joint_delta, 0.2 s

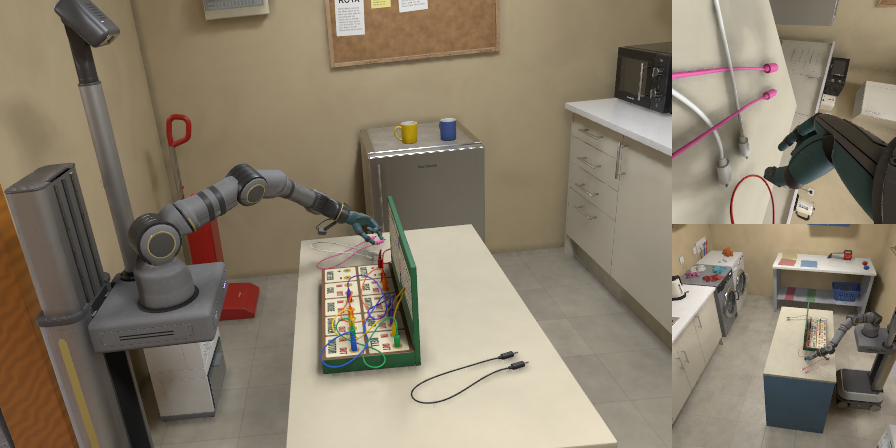R joints -30 69 24 59 76 -47 -135, 613 338 55, 53 -55 -65, 72 70 0, 16, tips 12 19 105, 13 59 106, 5 36 62. Torso joints 544. Base. Camera 466 -1264 756, 2 93 -37, 99 -5 -9

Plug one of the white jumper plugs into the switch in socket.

R487549482479464520539501t500500500i500501500m500500500 B500500500
